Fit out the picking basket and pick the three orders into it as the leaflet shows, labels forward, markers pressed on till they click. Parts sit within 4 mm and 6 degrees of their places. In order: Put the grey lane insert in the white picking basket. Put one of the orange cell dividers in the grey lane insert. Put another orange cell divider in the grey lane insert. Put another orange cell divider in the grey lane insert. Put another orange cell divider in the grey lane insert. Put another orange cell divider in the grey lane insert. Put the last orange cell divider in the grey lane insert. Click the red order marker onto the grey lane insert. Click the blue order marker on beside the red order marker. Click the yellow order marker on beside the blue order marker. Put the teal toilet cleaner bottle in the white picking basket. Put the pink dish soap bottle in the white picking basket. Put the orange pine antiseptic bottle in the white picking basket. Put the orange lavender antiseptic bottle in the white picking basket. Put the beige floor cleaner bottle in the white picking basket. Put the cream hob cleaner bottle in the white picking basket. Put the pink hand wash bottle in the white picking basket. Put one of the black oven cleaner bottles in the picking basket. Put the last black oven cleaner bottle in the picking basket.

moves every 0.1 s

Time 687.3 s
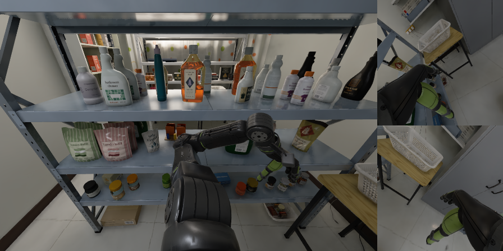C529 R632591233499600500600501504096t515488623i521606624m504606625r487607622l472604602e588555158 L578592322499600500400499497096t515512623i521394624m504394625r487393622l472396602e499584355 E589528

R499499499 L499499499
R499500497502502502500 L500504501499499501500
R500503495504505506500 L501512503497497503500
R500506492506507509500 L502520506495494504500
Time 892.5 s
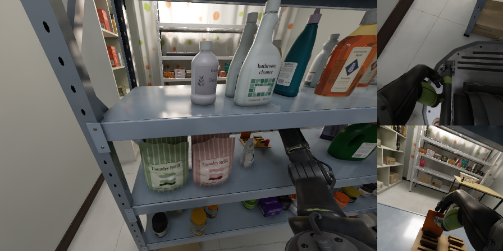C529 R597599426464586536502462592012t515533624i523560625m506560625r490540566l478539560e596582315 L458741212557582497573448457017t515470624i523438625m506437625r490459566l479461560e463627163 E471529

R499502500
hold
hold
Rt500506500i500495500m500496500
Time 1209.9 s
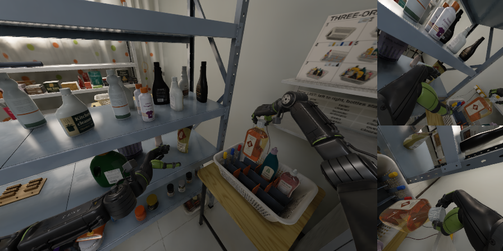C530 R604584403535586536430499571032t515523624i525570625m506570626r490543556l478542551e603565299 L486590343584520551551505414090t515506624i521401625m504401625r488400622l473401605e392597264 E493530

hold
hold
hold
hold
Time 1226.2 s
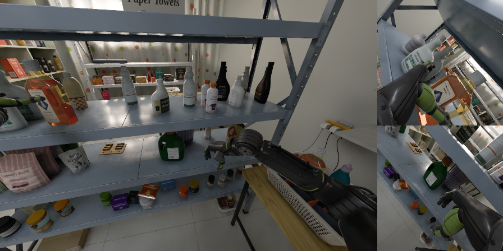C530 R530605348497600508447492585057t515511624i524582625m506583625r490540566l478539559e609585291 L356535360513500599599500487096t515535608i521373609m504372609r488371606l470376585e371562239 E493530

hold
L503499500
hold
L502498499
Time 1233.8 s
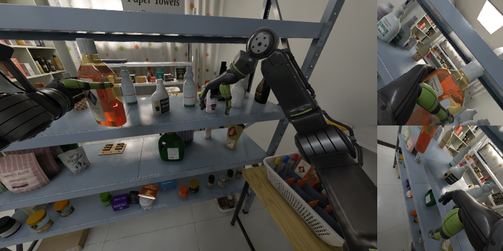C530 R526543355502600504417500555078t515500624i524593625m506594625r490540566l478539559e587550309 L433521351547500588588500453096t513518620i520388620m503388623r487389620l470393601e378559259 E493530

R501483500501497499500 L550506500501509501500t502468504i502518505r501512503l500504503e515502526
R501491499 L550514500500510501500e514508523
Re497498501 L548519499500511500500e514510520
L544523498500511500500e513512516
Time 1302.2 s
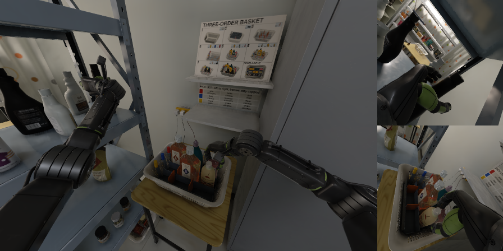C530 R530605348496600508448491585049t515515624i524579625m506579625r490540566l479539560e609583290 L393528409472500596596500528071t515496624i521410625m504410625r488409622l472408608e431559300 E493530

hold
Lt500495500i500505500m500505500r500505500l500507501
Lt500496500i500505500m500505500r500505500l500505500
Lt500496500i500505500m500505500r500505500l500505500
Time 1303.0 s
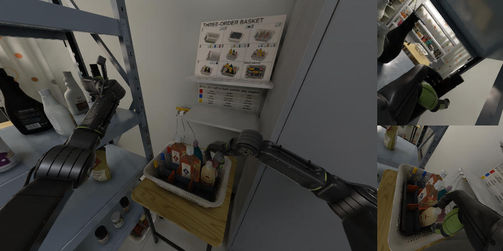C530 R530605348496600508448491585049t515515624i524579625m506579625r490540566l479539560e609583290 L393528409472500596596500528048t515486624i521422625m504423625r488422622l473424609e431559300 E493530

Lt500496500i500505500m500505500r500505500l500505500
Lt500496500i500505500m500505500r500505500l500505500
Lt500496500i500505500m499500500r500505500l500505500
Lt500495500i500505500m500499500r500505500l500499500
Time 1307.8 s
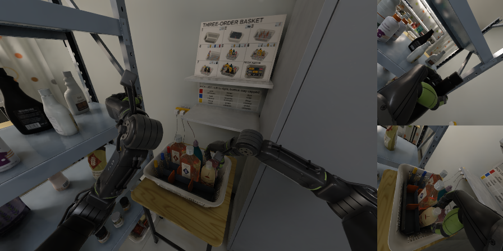C530 R530605348496600508448491585049t515515624i524579625m506579625r490540566l479539560e609583291 L455532351503500600600500497031t514476624i520431625m504430625r488430622l472431609e437594293 E493530

hold
B497500504
B488499515
B475497532
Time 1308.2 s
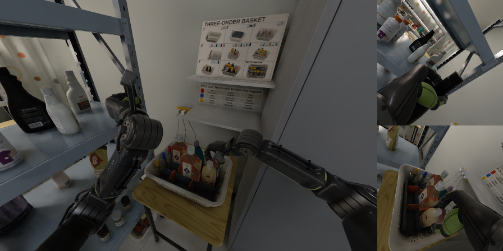C530 R530605348496600508448491585049t515515624i524579625m506579625r490540566l479539560e609583289 L455532351503501600600500497031t514476624i520431625m504430625r488430622l472431609e437594291 E493530

B463496548
B455495559
Lr500506498 B452494563
B453494560
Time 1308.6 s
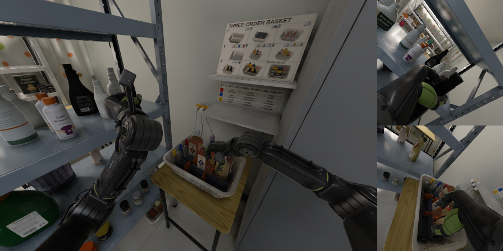C530 R530604347496600509448491585049t515515624i524579625m506579625r490540566l479539560e610583291 L455531350503500600600500497031t514476624i520431625m504430625r487430622l472431609e437594293 E493530

B460495552
B470496539
B483498522
hold
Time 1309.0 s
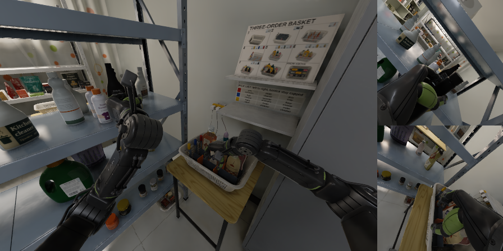C530 R530605349496600508448491585049t515515624i524579625m506579625r490540566l479539560e609583293 L455532352503500600600500497031t514476624i520431625m504430625r487430622l472432609e436594295 E493530

hold
hold
hold
hold
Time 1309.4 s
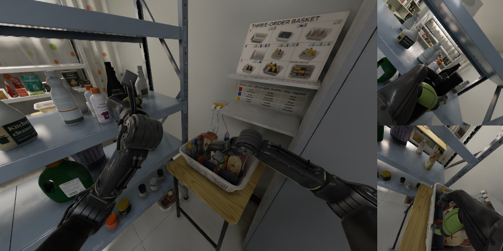C530 R530605348496600508448491585049t515515624i524579625m506579625r490540566l479539560e609583290 L455532352503501600600500497031t514476624i520431625m504430625r487430622l472432609e437594292 E493530

hold
hold
hold
hold
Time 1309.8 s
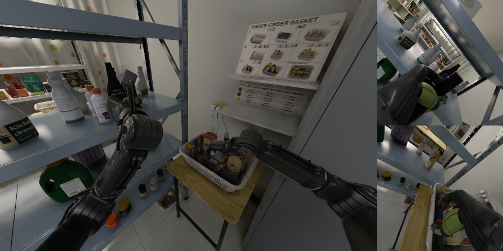C530 R530605348496600508448491585049t515515624i524579625m506579625r490540566l479539560e609583291 L455532351503500600600500497031t514476624i520431625m504430625r487430622l472432609e437594293 E493530

hold
L487492503500495500500
L474486508500489500500
L464482512500485500500
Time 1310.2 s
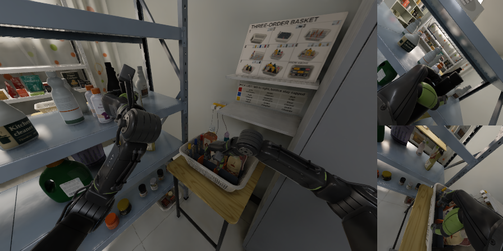C530 R530605348496600508448491585049t515515624i524579625m506579625r490540566l479539560e609583291 L449529354495501600600500505031t514477624i520431625m504430625r487430621l472432609e436592294 E493530

L458481515500483500500e489478507
L457480514499482500500e488476507
L458481509499481500500e491478506
L463487498500481500500e492484503
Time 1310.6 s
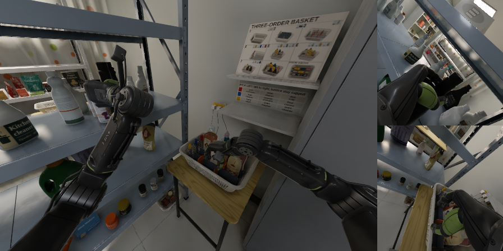C530 R530605348496600508448491585049t515515624i524579625m506579625r490540566l479539560e609583290 L430522360469502595595501531031t514477624i520431625m504430625r487430621l472432609e432582297 E493530

L467491487500481500500e491488501
L470495478500482501500e489493499
L471498473499482500500
L473500472499482500500e495502498
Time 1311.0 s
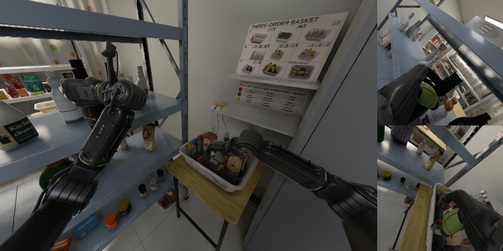C530 R530605348496600508448491585049t515515624i524579625m506579625r490540566l479539560e609583290 L416521352444502583583502556031t514476624i520431625m504430625r487430621l472432609e427579296 E493530

L473499472500481500500e502506499
L473500473499481500500e502507499
L473499474499481500500e500507498
L472499473500481500500e498507497
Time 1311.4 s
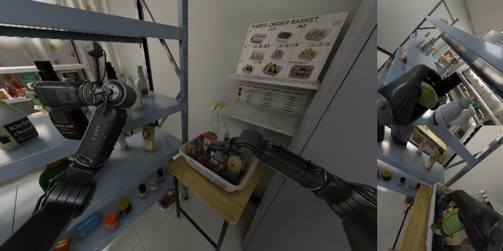C530 R530605348496600508448491585049t515515624i524579625m506579625r490540566l479539560e609583290 L403521339422503563563503578031t514477624i520431625m504430625r487430621l472432609e426581296 E493530

L473499475500482500500e496504497
L475500489500485500500e500500500
L479501506500488500500e507497503
L487501522e511491506
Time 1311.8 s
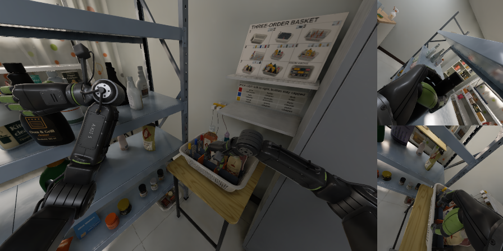C530 R530605348496600508448491585049t515515624i524579625m506579625r490540566l479539560e610583291 L391522335410503543543503590031t514477624i520431625m504430625r487430622l472431609e427582296 E493530

L494499530
L496499529
L494499524500501500500
L493499522
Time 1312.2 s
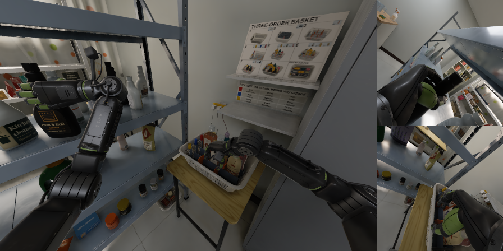C530 R530605348496600508448491585049t515515624i524579625m506579625r490540566l479539560e609583290 L388522347409503542542503591031t514477624i520431625m504430625r487430621l472432609e431576298 E493530

L492499520
L494502514
L497505507
L500503502
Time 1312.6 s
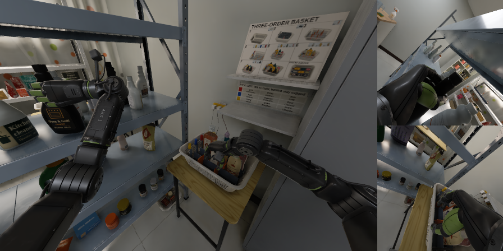C530 R530605348496600508448491585049t515515624i524579625m506579625r490540566l479539560e610583290 L386524354410503542543503590031t514477624i520431625m504430625r487430621l472432609e432572299 E493530

L500500499
hold
hold
hold
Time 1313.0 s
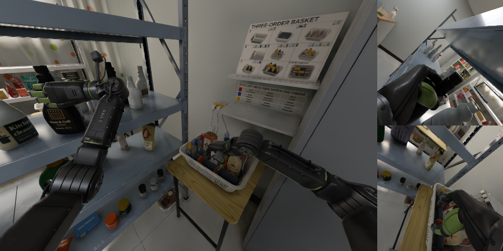C530 R530605348496600508448491585049t515515624i524579625m506579625r490540566l479539560e610583290 L386525355410503543543503590031t514477624i520431625m504430625r487430621l472432609e433572299 E493530

hold
L501498498
hold
hold
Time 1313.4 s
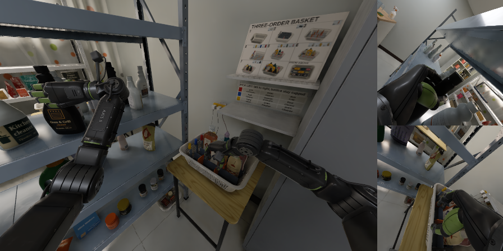C530 R530605348496600508448491585049t515515624i524579625m506579625r490540566l479539560e610583290 L386525355410503543543503590031t514477624i520431625m504430625r487430621l472432609e433572299 E493530

hold
L500499498
L500501498
L501502498t503475493i501516495m499508497l499501501
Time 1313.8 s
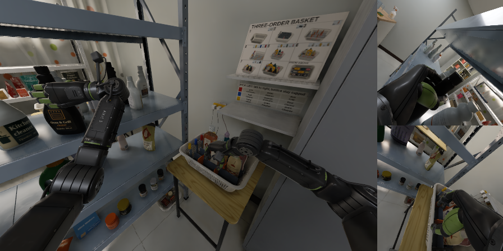C530 R530605348496600508448491585049t515515624i524579625m506579625r490540566l479539560e610583290 L386525355410503543543503590031t514477624i520431625m504430625r487430621l472432609e433573299 E493530

L500502497
L500502497
L500502498m501507498r501505499l500502500
L500503498
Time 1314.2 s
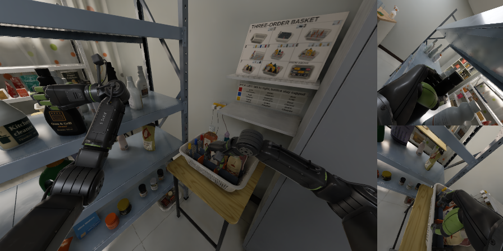C530 R530605348496600508448491585049t515515624i524579625m506579625r490540566l479539560e610583290 L386527355410503543543503590031t515477624i521431625m503430625r487430621l472432610e432574299 E493530

L500498498
L500497499
hold
hold
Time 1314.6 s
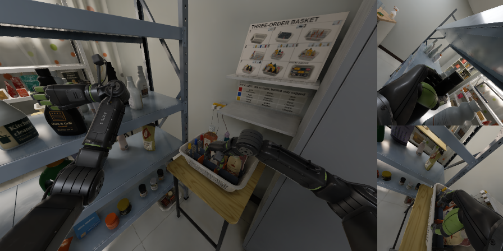C530 R530605348496600508448491585049t515515624i524579625m506579625r490540566l479539560e609583290 L386527355410503543543504590031t515477624i521431625m504430625r488430622l472432610e432574299 E493530

hold
hold
L500499498t500477494i500514496l500501500
Lt500490498i500506499m500503499r500502499
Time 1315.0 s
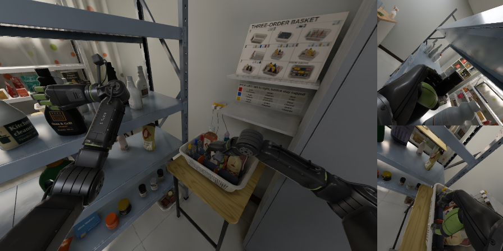C530 R530605348496600508448491585049t515515624i524579625m506579625r490540566l479539560e610583290 L386527355410503543543503590031t515477624i521431625m504430625r488430622l472432610e432574299 E493530

Lt500501500i500499500m500499500r500499500l500499500
Lt500502500i500497500m500497500r500497500l500497500
Lt500504500i500496500m500495500r500495500l500496500
Lt500512500i500487500m500487500r500487500l500481499
